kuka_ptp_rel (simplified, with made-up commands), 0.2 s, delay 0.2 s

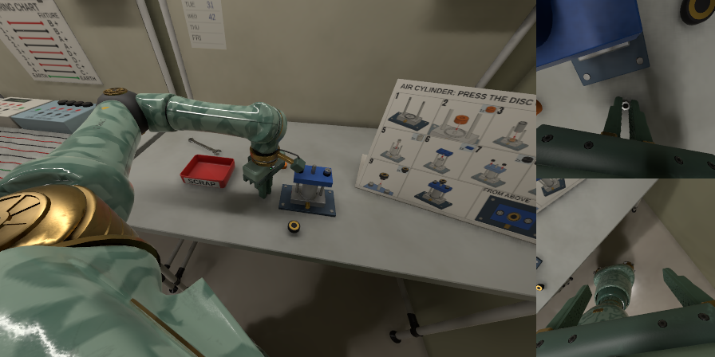R joints 145 45 -102 100 -104 129 -171, 464 -227 264, 0 0 -100, 0 -100 0, 110. L joints 104 67 -94 125 122 -106 3, 432 291 13, 0 1 -100, -100 -3 0, 12. Torso joints 220. Base. Head 42 44. Camera 181 55 397, 54 48 -69, 67 -75 0

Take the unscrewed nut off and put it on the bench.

L: PTP_REL {A1 0.00, A2 -0.03, A3 0.00, A4 -0.05, A5 0.03, A6 -0.01, A7 -0.02}
L: GRIP(0.0)
